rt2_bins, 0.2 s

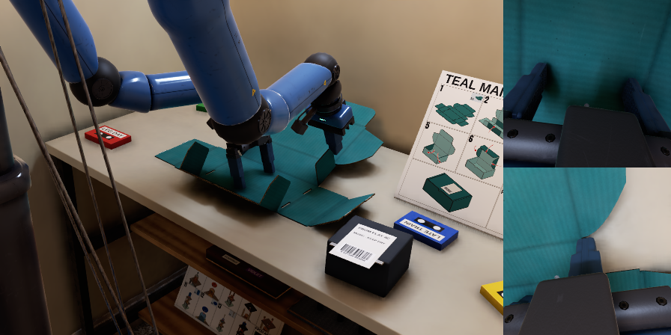R 655 -116 83, 39 1 -92, 3 -100 0, 0. L 515 10 18, 0 -26 -97, -100 0 0, 94. Base. Camera -430 -801 680, 67 58 -46, 66 -75 2

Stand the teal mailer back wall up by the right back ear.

0 112 128 137 128 128 128 255 128 128 128 128 128 128 0 128 128 128
